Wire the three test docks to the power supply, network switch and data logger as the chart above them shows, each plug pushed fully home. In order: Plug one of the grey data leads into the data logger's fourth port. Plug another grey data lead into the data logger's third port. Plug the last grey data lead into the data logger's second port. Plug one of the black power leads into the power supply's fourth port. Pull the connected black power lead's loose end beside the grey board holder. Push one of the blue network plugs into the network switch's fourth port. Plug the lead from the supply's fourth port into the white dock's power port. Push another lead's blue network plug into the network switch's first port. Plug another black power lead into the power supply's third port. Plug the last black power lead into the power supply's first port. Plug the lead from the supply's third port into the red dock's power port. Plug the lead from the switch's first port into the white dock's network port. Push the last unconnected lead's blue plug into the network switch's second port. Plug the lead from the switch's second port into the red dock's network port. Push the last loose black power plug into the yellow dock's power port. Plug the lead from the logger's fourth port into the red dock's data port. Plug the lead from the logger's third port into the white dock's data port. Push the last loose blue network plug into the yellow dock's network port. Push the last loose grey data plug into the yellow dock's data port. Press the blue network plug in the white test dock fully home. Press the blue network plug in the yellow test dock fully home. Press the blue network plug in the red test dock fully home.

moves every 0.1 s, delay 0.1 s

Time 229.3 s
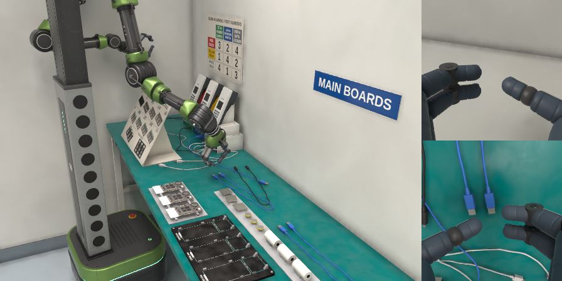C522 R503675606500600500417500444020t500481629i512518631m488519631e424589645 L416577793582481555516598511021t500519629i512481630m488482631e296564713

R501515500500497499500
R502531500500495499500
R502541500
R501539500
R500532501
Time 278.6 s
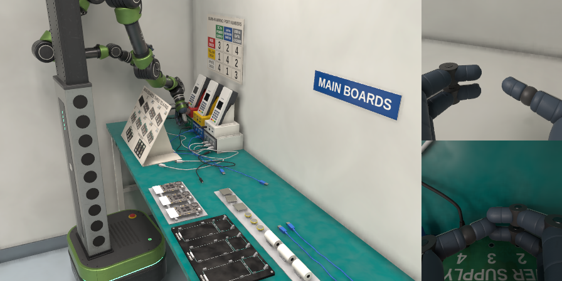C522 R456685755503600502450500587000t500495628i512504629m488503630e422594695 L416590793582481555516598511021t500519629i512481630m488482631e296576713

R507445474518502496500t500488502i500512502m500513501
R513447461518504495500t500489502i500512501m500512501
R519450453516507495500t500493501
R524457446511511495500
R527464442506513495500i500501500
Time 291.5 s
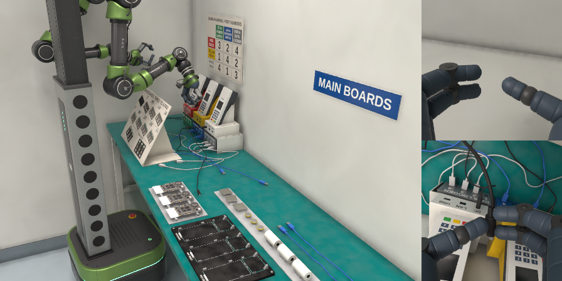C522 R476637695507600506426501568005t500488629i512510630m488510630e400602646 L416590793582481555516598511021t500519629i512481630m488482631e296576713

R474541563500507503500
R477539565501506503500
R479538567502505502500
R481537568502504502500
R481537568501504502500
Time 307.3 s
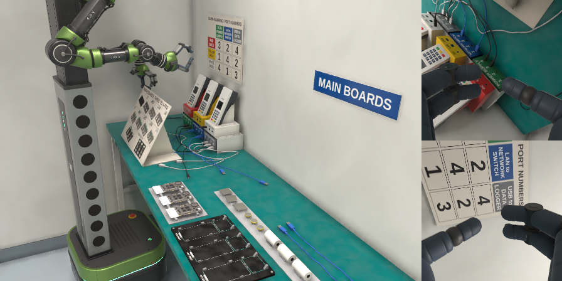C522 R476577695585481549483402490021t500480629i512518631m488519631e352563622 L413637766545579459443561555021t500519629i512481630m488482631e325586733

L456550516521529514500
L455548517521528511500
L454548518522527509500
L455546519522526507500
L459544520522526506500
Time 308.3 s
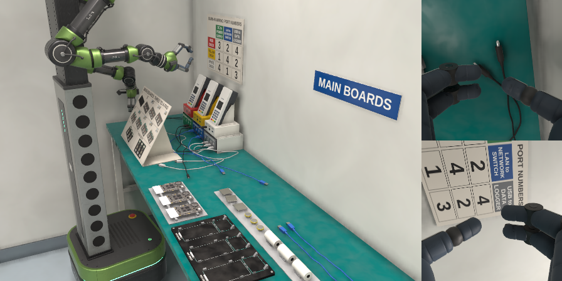C522 R476577694585481549483402490021t500480629i512518631m488519631e352563622 L382674781499600498495502600021t500519629i512481630m488482631e313581732

hold
hold
hold
L497516502501496500500
L495531503501493500500
L494541504500493500500
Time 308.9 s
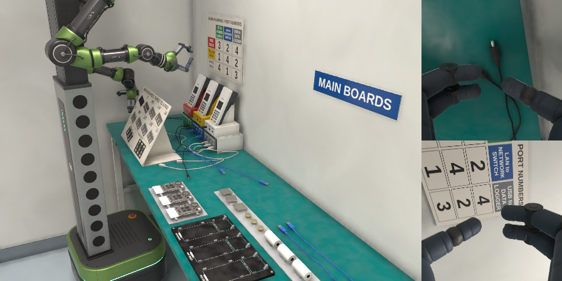C522 R476577694585481549483402490021t500480629i512518631m488519631e352563622 L382676782500600500496500600021t500519629i512481630m488482631e313581732

L496540503500496500500
L497533502
L499525501
L500514500
hold
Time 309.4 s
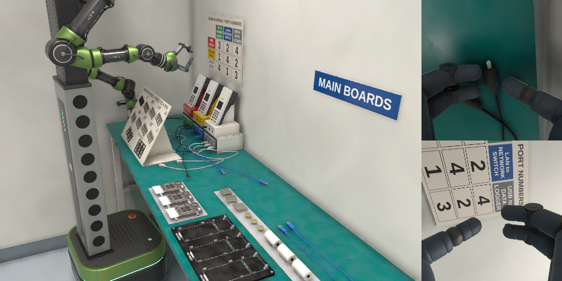C522 R476577694585481549483402490021t500480629i512518631m488519631e352563622 L380691783500600500490500600021t500519629i512481630m488482631e321584734

hold
hold
Lt500497500i500504500m500504500
Lt500496500i500505500m500505500
Lm500505500
Lt500496500i500505500m500505500
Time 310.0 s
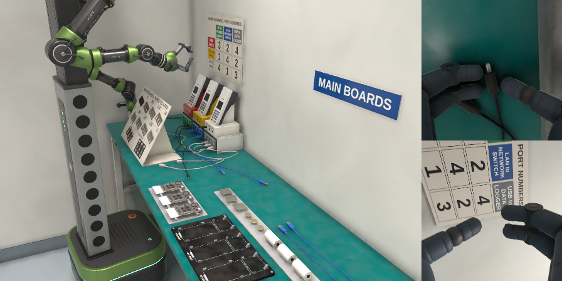C522 R476577694585481549483402490021t500480629i512518631m488519631e352563622 L380693783500600500490500600017t500518629i512484630m488484631e321585734

Lt500496501i500505500m500505500
L500501500t500496501i500502500m500505500
Lt500501500i500499500m500505500
Lt500502500m500505500
L500501499t500498499i500502499m500501499
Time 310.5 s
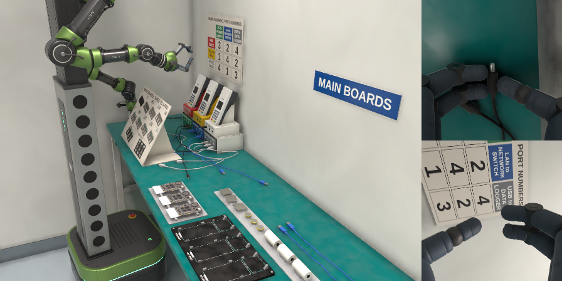C522 R476577694585481549483402490021t500480629i512518631m488519631e352563622 L380693783500600501490499600008t500514630i512487631m488491631e321584734

L500497500t500495499i500504499m500501499
L500493500t500493498i500505498m500501498
L500487501m500502498
L500484500m500504498
R500500500 L500486500t500496498i500504498
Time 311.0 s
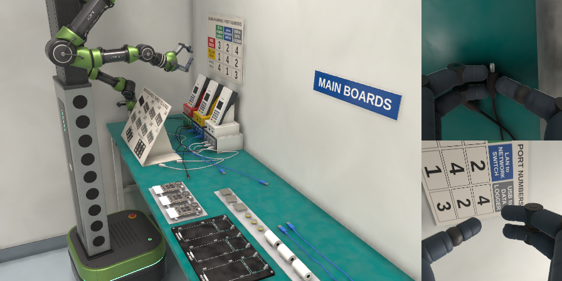C522 R476577694585481549483402490021t500480629i512518631m488519631e352563622 L380691783500600500490500600006t500513629i512488630m488491631e320584734

hold
hold
hold
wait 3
L501500500
hold
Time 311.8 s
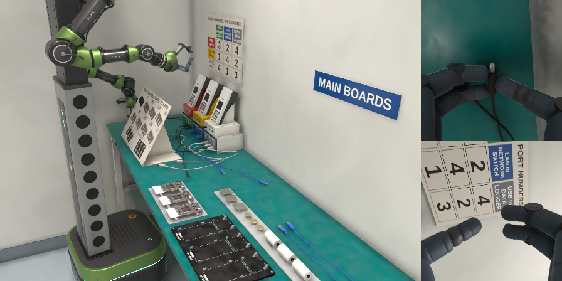C522 R476577694585481549483402490021t500480629i512518631m488519631e352563621 L380687783500600500490500600006t500512629i512488630m488491631e319583733

hold
L512493503500499500500
L525486506
L541483508
L549487507
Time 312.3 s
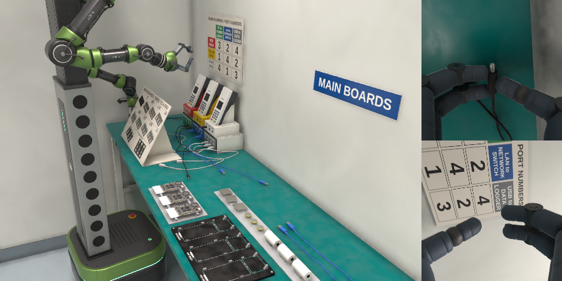C522 R476577694585481549483402490021t500480629i512518631m488519631e352563621 L383686784500600500489500599006t500512629i512488630m488491631e320584734

L554493503
L555498499500501500500
L555502493500502500500
L553506489
L548513486499502500500
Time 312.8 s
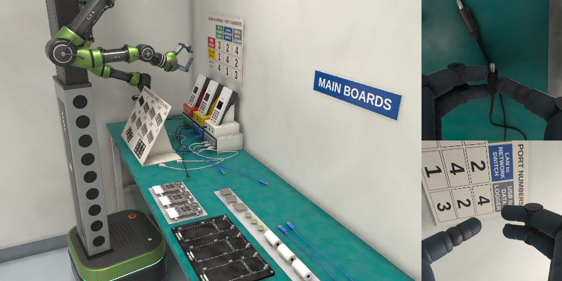C522 R476577695585481549483402490021t500480629i512518631m488519631e352563621 L405683785500600501490499600006t500512629i512488630m488491631e333589744

L541520487499502500500
L530524490
L519523494
L508516498
hold
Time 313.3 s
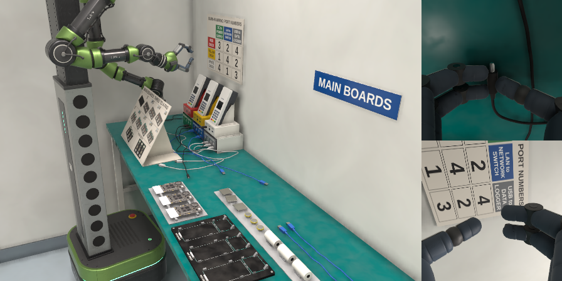C522 R476577694585481549483402490021t500480629i512518631m488519631e352563621 L421690781500600500492500600006t500512629i512488630m488491631e350591749

L500502500
hold
hold
hold
Lt500498499i500502499m500502499
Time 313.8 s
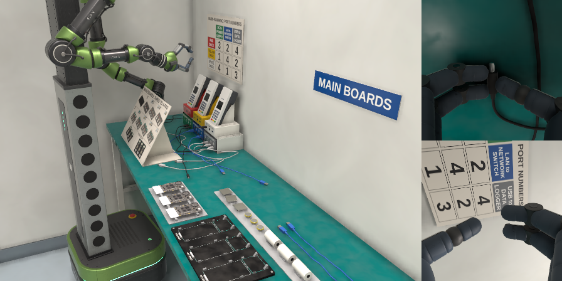C522 R476577694585481549483402490021t500480629i512518631m488519631e352563621 L422693780500600500492500600006t500512629i512488630m488491631e352591750

Lt500499500i500501500m500501500
Lt500502500i500498500m500498500
Lt500503500i500497500m500497500
Lt500504500i500496500m500496500
Lt500504500i500496500m500496500
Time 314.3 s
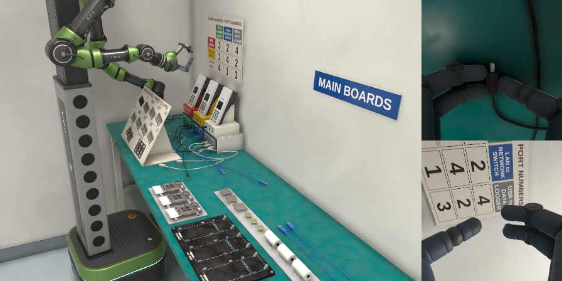C522 R476577694585481549483402490021t500480629i512518631m488519631e352563621 L422692780500600500493500600009t500514629i512486631m488489631e351591750

Li500498500m500495500
Lm500496500
hold
hold
L500497500
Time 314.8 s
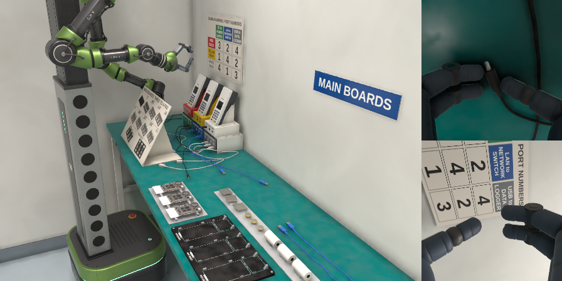C522 R476577694585481549483402490021t500480629i512518631m488519631e352563621 L422693780500600500493500600017t500518629i512483631m488484631e351591750

L500491500
L500483500
L499475500
L499466500
L499458500
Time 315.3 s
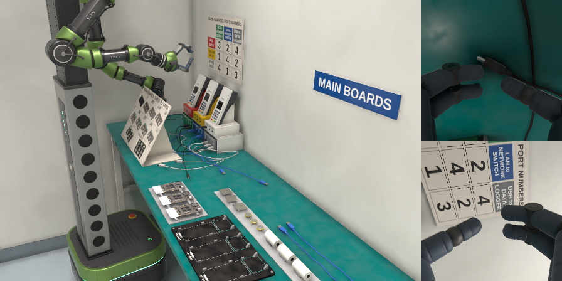C522 R476577695585481549483402490021t500480629i512518631m488519631e352563621 L422687781500600500493500600018t500518629i512483631m488483631e349591749

L500461500
L500475500
L500489500
hold
hold
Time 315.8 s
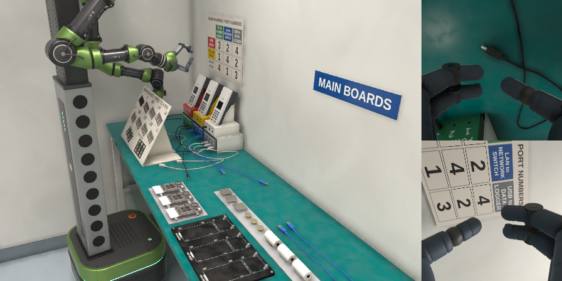C522 R476577694585481549483402490021t500480629i512518631m488519631e352563621 L422675781500600500493500600018t500518629i512483631m488483631e343590748

hold
L499500499500487500500
L497500498500474500500
L496500497500462499500
L494499496500457498500
